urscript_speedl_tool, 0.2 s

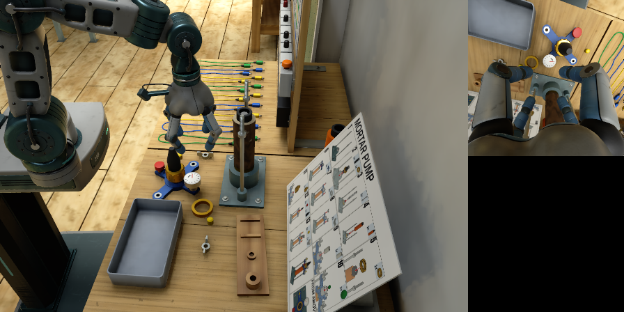R -106 594 731, 1 100 0, 58 0 82, 73, tips 0 -46 157, 46 0 157, 0 47 158, -46 0 157. Base. Camera 794, -1 67 74, 100 1 0

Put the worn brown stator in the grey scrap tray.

speedl(in_tool([0.048, 0.139, -0.154, 0.00, -0.01, 0.37]), a=5)
rq_move(139)
set_thumb([0.000, 0.000, 0.000])
set_index([0.000, 0.000, 0.000])
set_middle([0.000, 0.000, 0.000])
set_ring([0.000, 0.000, 0.000])
set_base([0.000, 0.000, 0.00])
